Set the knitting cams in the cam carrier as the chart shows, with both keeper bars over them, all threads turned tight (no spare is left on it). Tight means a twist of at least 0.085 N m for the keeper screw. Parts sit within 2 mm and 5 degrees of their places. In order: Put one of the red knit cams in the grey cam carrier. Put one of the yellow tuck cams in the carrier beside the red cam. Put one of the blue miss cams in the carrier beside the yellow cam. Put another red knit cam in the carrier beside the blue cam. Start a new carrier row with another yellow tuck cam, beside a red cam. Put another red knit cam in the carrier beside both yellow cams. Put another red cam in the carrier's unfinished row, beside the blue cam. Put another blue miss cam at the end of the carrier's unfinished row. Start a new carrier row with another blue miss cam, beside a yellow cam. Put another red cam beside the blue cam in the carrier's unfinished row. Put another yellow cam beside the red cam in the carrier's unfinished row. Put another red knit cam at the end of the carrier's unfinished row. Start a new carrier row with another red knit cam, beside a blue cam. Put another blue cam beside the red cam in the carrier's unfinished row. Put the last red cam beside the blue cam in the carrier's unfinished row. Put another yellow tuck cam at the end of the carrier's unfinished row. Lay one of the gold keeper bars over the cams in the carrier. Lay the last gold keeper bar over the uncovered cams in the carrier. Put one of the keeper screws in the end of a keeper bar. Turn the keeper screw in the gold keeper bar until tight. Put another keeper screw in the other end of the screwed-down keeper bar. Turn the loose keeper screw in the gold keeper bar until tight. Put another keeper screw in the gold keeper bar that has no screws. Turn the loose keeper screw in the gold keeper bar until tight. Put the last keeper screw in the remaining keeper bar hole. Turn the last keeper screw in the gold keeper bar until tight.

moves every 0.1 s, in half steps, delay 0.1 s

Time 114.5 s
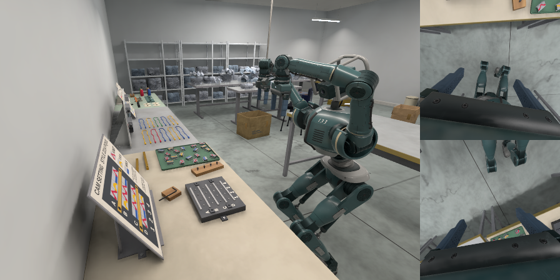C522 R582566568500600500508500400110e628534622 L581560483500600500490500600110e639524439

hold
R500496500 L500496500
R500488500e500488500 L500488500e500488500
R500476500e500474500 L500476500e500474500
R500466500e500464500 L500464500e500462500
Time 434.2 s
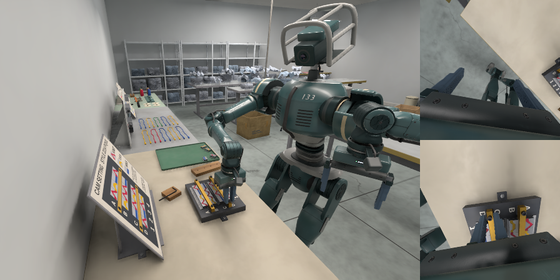C522 R519629411499600501422500437017e507571484 L593586360499600500420500560110e666546347

R500500500500380500500
R500500500500380500500
R500500500500382500500e498494499
R500500500500382500500
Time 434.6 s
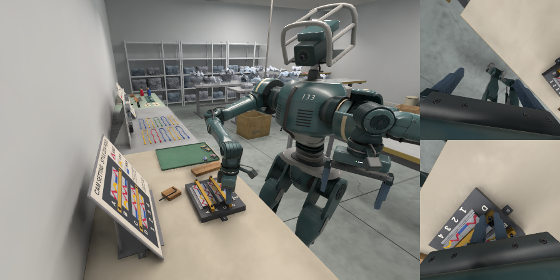C522 R519629411499600501501501400017e506568484 L593586360499600500420500560110e666546347

R502500501500380500500
R500498500500380500500
R500500500500380500500
R500500500500386500500
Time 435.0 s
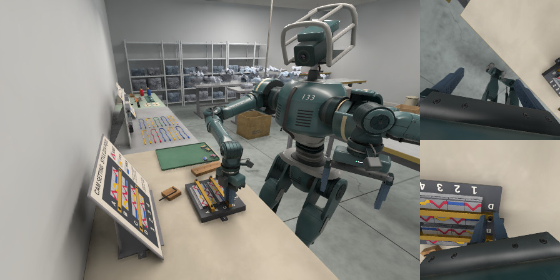C522 R519629411499600501571501430017e506566483 L593586360499600500420500560110e666546347

R501500498500410500500
R500500500500438500483
R500500500500466500500
hold
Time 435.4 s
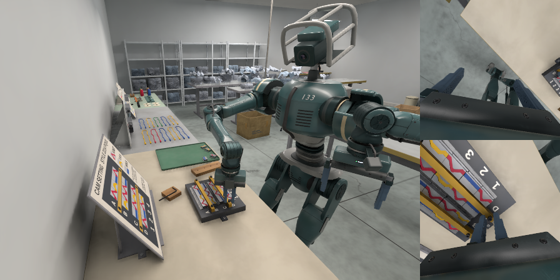C522 R519629411499600501600501491017e505564483 L593586360499600500420500560110e666546347

R500500500
hold
hold
R500500500500522500500
R500500500500548500500
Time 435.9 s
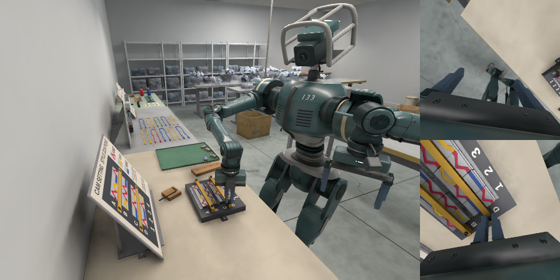C522 R519629411499600501600501496008e505563483 L593586360499600500420500560110e666546347

R500500500500580500500
R500500500500604500500
R500500500500616500500
R500500500500618500500
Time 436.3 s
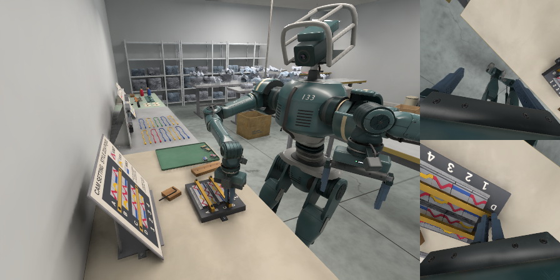C522 R519629411499600501576501435008e506565483 L593586360499600500420500560110e666546347

R500500500501620498500
R498500499501620498500e505522504
R498500499500618500500
R498500499500618500500
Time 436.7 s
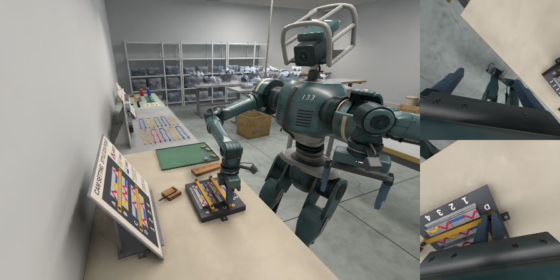C522 R520629410500600501507501400008e506568484 L593586360499600500420500560110e666546347

R498500499500620500500
R497498501502620501500
R497498501502618501500
R497498501502618501500
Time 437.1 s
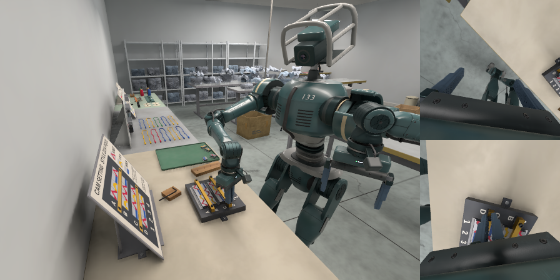C522 R520630410500600501427501432008e507572484 L593586360499600500420500560110e666546347

R497498501499618502500
R497498501499620502500
R497498501502620501500
R497498501502618501500e511524499
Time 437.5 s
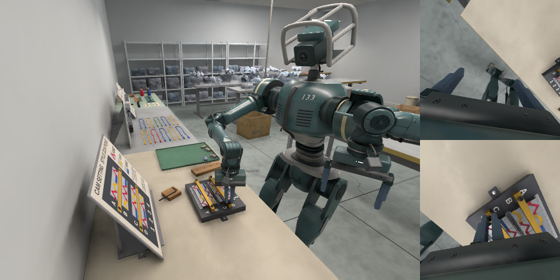C522 R520630410500600500401500514008e508575485 L593586359499600500420499560110e666546347

R497498501500618500500
R497498501500620500500
R497498501502620501500
R497498501502618501500
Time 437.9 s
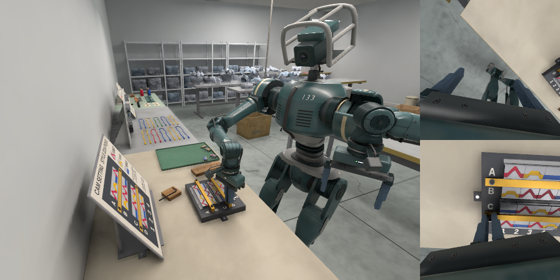C522 R520630410500600500449500586008e511580485 L593586360499600500420499560110e666546347

R497498501502618501500
R497498501499620502500e518528497
R497498501499620502500
R497498501500614500500
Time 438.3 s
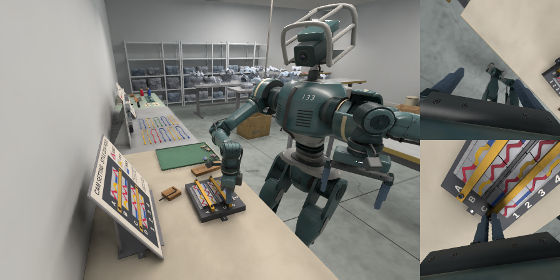C522 R520630410499600501535500594008e514586484 L593586359499600500420499560110e666546347

R497498501502590501500
R497498501502558501510
R497498501500512500509
R498498499500466500500
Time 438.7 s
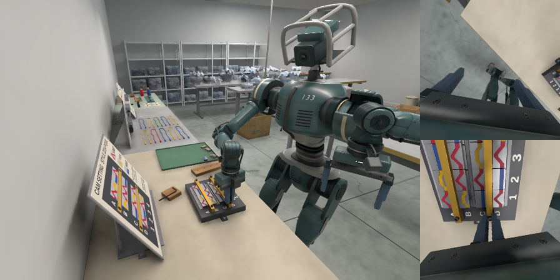C522 R520630411499600501586500552010e517590484 L593586360499600500420499560110e666546347

R501500498500422500500
R502500501500394500500
R500500500500382500500
R501500498500380500500
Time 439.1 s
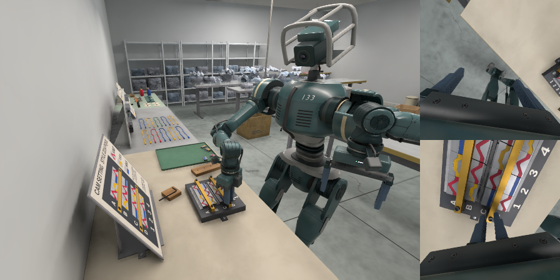C522 R519629411499600501541499591017e514585484 L593586360499600500420500560110e666546347

R500500500500380500500
R502498501500380500500e489482503
R502498501500382500500
R500500500500382500500
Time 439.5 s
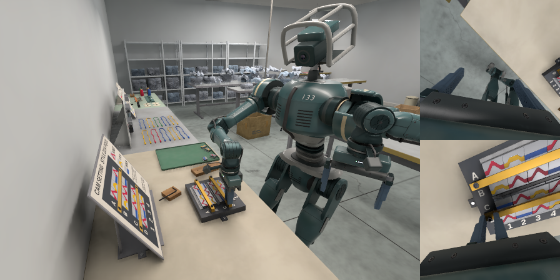C522 R519629411499600501464499593017e511581484 L593586360499600500420500560110e666546347

R500500500500380500500
R500500500501380498500
R500498500501382498500
R500498500498382499500
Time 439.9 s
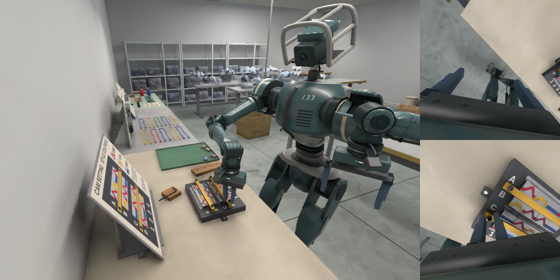C522 R519629411499600501405499530017e509576484 L593586360499600500420500560110e666546347

R500500500498380499500
R500500500500380500500
R500500500500380500500
R501500498500380500500
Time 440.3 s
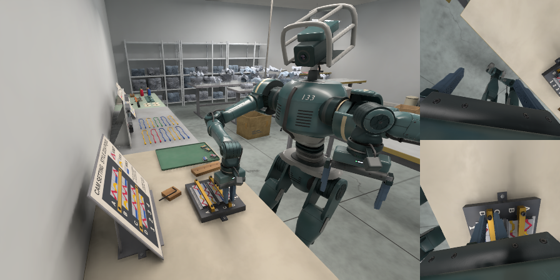C522 R519629411499600501417500444017e507571484 L593586360499600500420500560110e666546347

R500500500500382500500
R503498499500382500500
R500500500500380500500e498492499
R500500500500380500500
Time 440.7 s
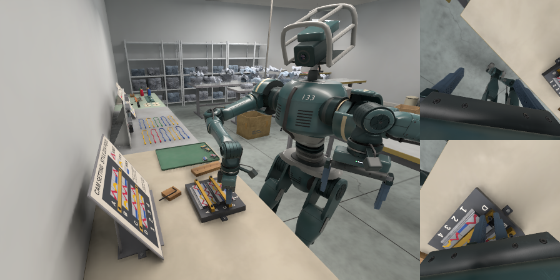C522 R519629411499600501492501400017e506567484 L593586360499600500420500560110e666546347

R500500500500382500500
R500500500500382500500
R500500500500380500500
R500500500500384500500
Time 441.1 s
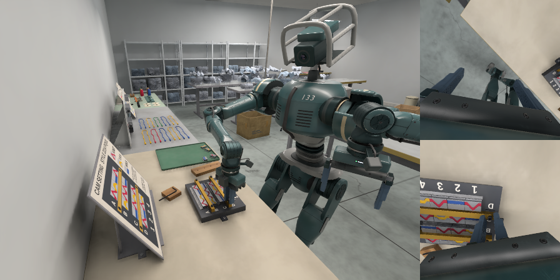C522 R519629411499600501573501431017e506565483 L593586360499600500420500560110e666546347

R500500500500408500500
R500500500500438500482
R500498500500468500500
hold
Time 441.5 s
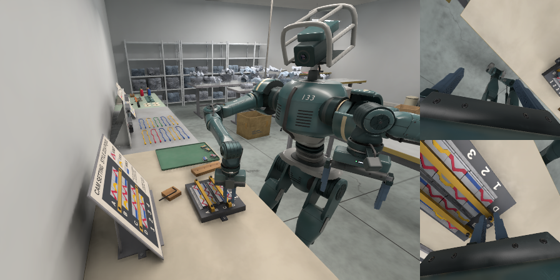C522 R519629411499600501600501493015e505563483 L593586360499600500420500560110e666546347

hold
hold
hold
R500500500500522500500
R500500500500548500500
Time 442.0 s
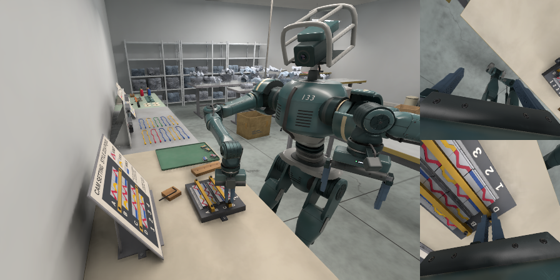C522 R519629411499600501600501498009e505563483 L593586360499600500420500560110e666546347

R500500500500580500500
R500500500500604500500
R500500500500616500500
R500500500500620500500
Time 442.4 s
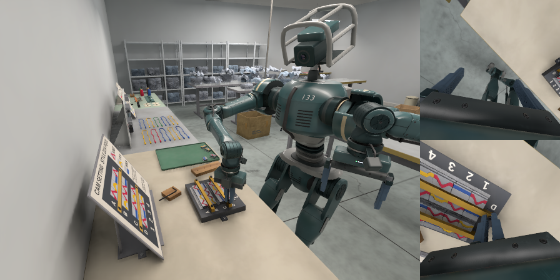C522 R519629411499600501577501436009e506565483 L593586360499600500420500560110e666546347

R500500500501620498500e505522504
R500500500501618498500
R500500500500618500500
R500500500500620500500
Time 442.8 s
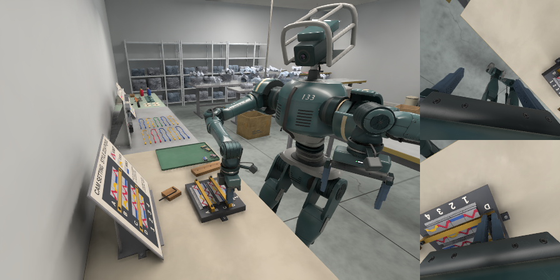C522 R519629410500600501509501400009e506568484 L593586360499600500420500560110e666546347

R500500500500620500500
R500500500500618500500
R498500499500618500500
R498500499500620500500
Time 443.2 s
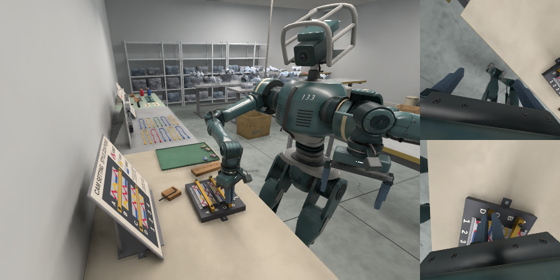C522 R519629410500600500428500431009e507571484 L593586360499600500420500560110e666546347

R497500501500620500500
R497500501500620500500
R497500501502620501500
R497500501502618501500e511526499
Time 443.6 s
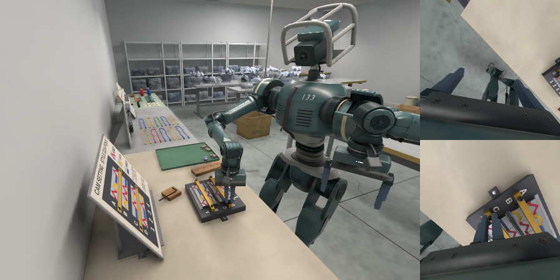C522 R520629410499600500401499513009e508575485 L593586360499600500420499560110e666546347

R497500501500618500500
R497500501500620500500
R497500501500620500500
R497500501500620500500
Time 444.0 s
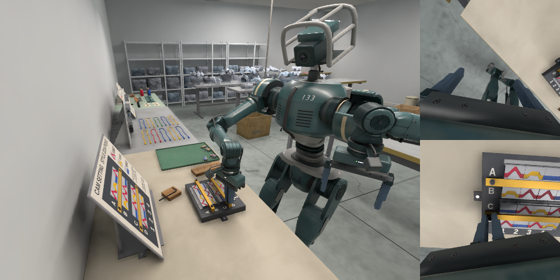C522 R520629410500600501448499586009e511580485 L593586360499600500420499560110e666546347

R497500501502620501500
R497500501502618501500
R497500501500618500500
R497500501500614500500e522528497
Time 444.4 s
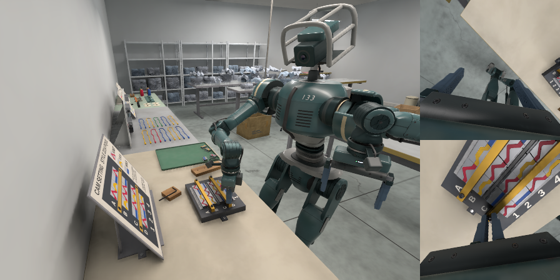C522 R520629410500600501534499594009e514585484 L593586360499600500420499560110e666546347

R497500501502592501500
R497500501502560501510
R497500501500512500508
R498500499500464500500
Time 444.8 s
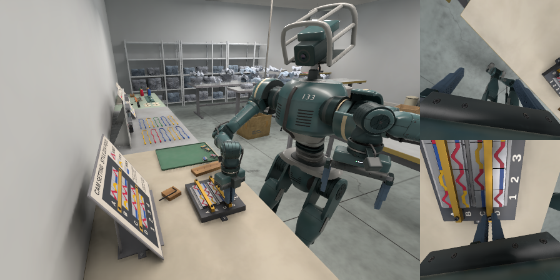C522 R519629411500600501586500552012e517589484 L593586360499600500420500560110e666546347

R501500498500422500500
R503500499500394500500
R502498501500382500500
R500500500500380500500
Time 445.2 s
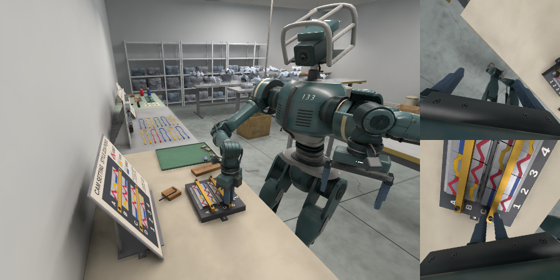C522 R519630411499600501550499586017e515586484 L593586360499600500420500560110e666546347

R500500500500380500500
R500500500500382500500
R502500501498382499500
R502500501498380499500e491486503
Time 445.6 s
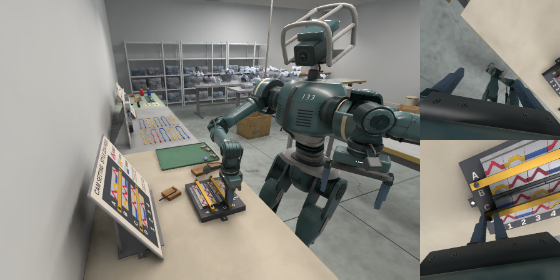C522 R519629411499600501464498593017e511580484 L593586360499600500420500560110e666546347

R500500500500380500500
R501500498500382500500
R498498499500382500500
R500498500500380500500
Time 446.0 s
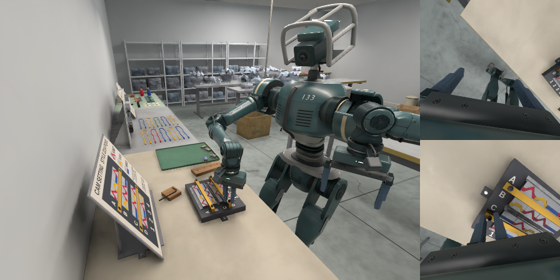C522 R519630410499600501405499530017e509576485 L593586360499600500420500560110e666546347

R500500500500380500500
R500500500500380500500
R500500500500382500500
R500500500500382500500
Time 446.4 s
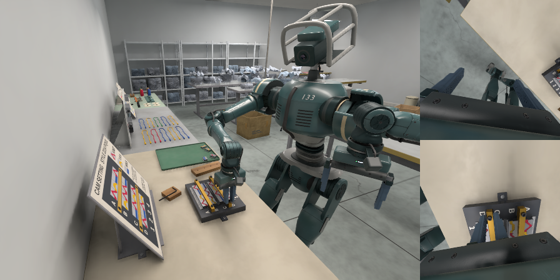C522 R519629411499600501417500444017e507571484 L593586360499600500420500560110e666546347

R500500500500380500500
R500500500501380498500
R502500501500380500500
R502500501500380500500
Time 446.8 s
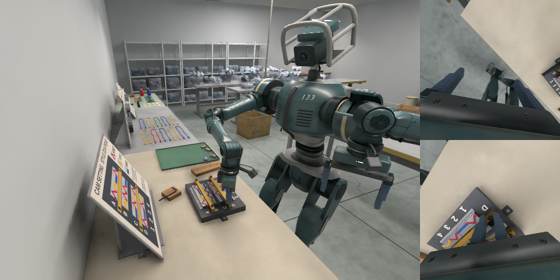C522 R519629411500600501492501400017e506567484 L593586360499600500420500560110e666546347

R500500500500382500500e499494497
R500500500500382500500
R500500500500380500500
R500500500500386500500
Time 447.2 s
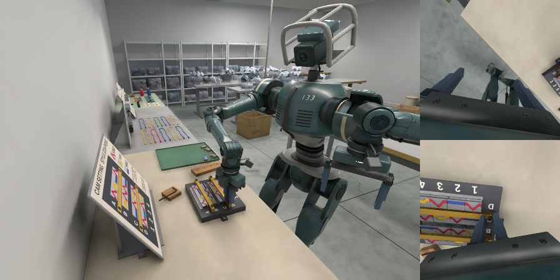C522 R519630411500600501573501432017e506565483 L593586360499600500420500560110e666546347

R500500500500410500500
R500500500500436500483
R500500500500466500500
hold
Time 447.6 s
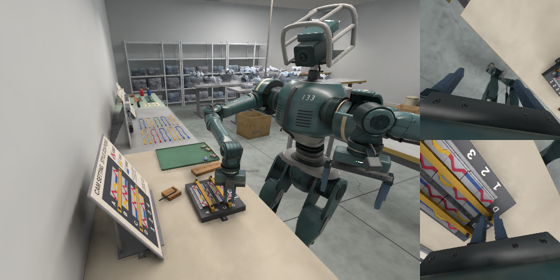C522 R519629411499600501600501494012e505563483 L593586360499600500420500560110e666546347

hold
hold
hold
R500500500500522500500
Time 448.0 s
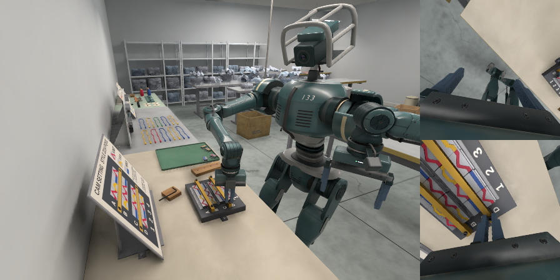C522 R519629411499600501600501498009e505563483 L593586360499600500420500560110e666546347

R500500500500548500500
R500500500500580500500
R500500500500606500500
R500500500500616500500
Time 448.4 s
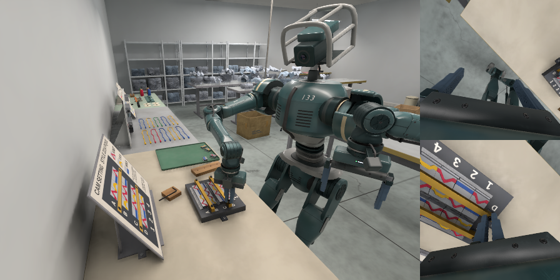C522 R519630411499600501589501455009e505564483 L593586360499600500420500560110e666546347

R498498499500618500500
R498498499500620500500
R498498499500620500500e504520506
R498498499500620500500
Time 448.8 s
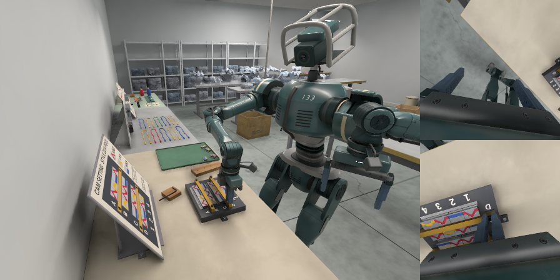C522 R520630411500600501521501402009e506566483 L593586360499600500420500560110e666546347

R498498499500620500500
R497498501500618500500
R497498501500618500500
R497498501502620501500
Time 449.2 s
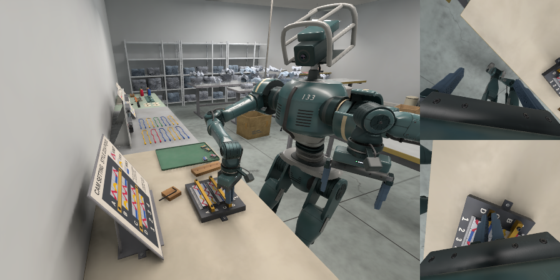C522 R520630410500600500428500430009e507571484 L593586359499600500420499560110e666546347

R497498501502620501500
R497498501502620501500
R497498501500620500500
R497498501500618500500
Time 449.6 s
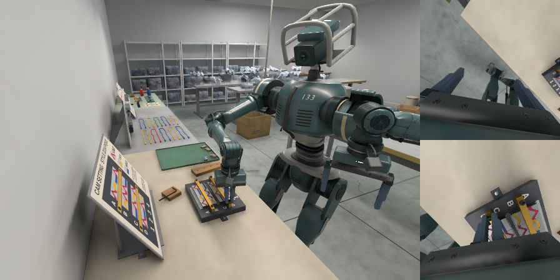C522 R519630410500600500401500513009e508574484 L593586359499600500420499560110e666546347

R499498502502618501500
R499498502502620501500e511524499
R499498502502620501500
R499498502500620500500
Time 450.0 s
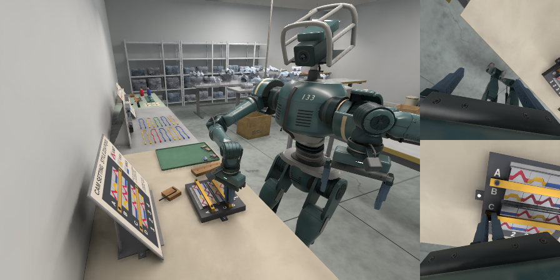C522 R519630410500600501439499579009e510578485 L593586359499600500420499560110e666546347

R499498502500618500500
R497498501502618501500
R497498501502620501500
R497498501500620500500e518528496
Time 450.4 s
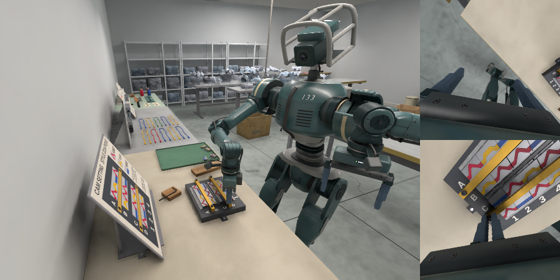C522 R519630410500600501524499597009e512583485 L593586360499600500420499560110e666546347

R497498501500614500500
R498498499500592500500
R498498499502560501510
R498498499502510501508
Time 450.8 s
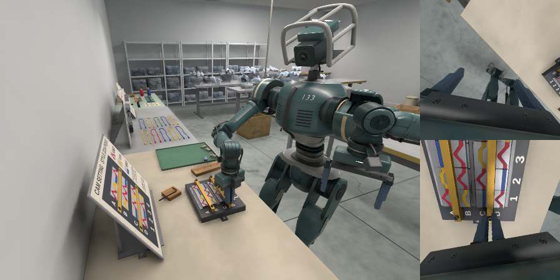C522 R520630411500600501584500555009e516589484 L593586360499600500420500560110e666546347

R500498500500464500500
R500500500500422500500
R500500500500394500500
R502500501500382500500
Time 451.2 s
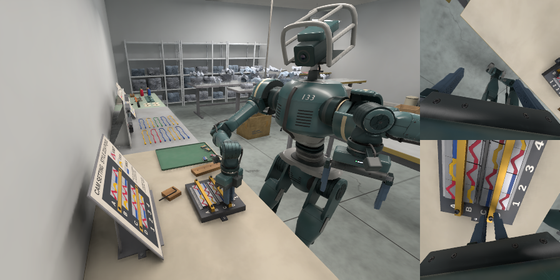C522 R519629411499600502559499581017e515587484 L593586360499600500420500560110e666546347

R503500499498380499500
R500500500498382499500
R500500500500382500500
R500500500500380500500
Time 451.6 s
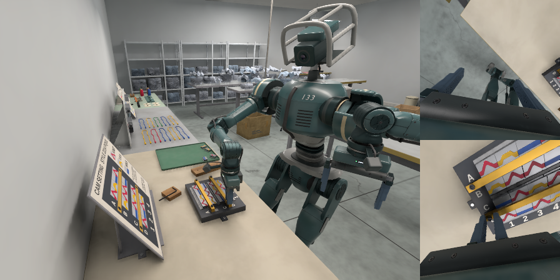C522 R519630411499600501475499597017e511581485 L593586360499600500420500560110e666546347

R500500500500380500500e492484499
R500500500500380500500
R501498498500382500500
R500500500500382500500
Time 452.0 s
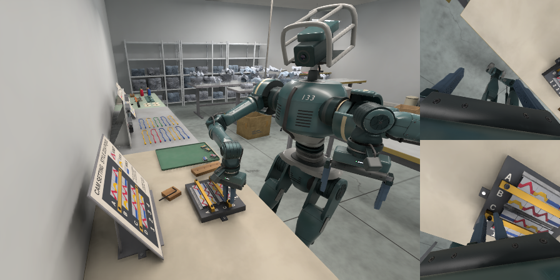C522 R519630411499600501408499540017e509577484 L593586360499600500420500560110e666546347

R500500500500380500500
R500500500500380500500
R502500501501382498500
R500500500501382498500
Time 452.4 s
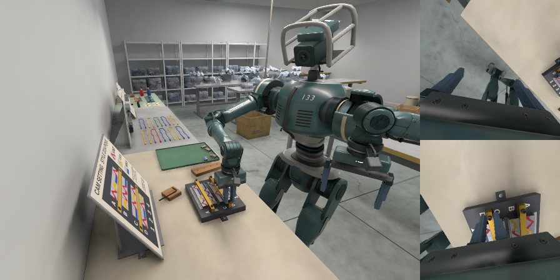C522 R519630411499600501412500453017e507572484 L593586360499600500420500560110e666546347

R500500500500380500500
R500498500498380499500
R500500500500380500500
R500500500500382500500
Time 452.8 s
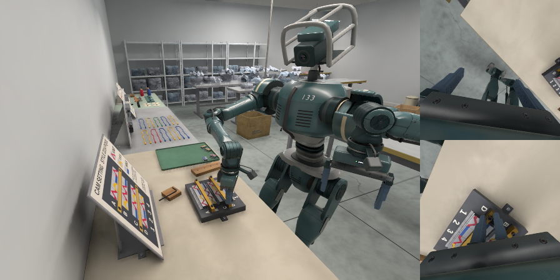C522 R519629411500600501481500402017e506568484 L593586360499600500420500560110e666546347

R502500501500382500500
R500500500500380500500
R500500500500380500500
R500500500500380500500e500498500
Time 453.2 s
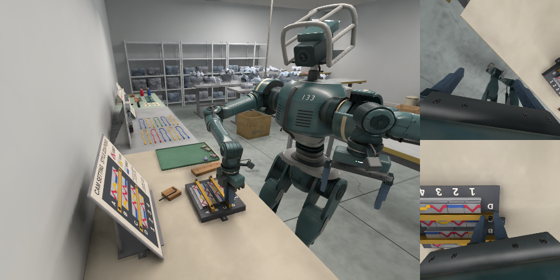C522 R519629411499600501565501424017e506565483 L593586360499600500420500560110e666546347

R500500500500386500500
R500500500500410500500
R500500500500438500483
R500500500500466500500
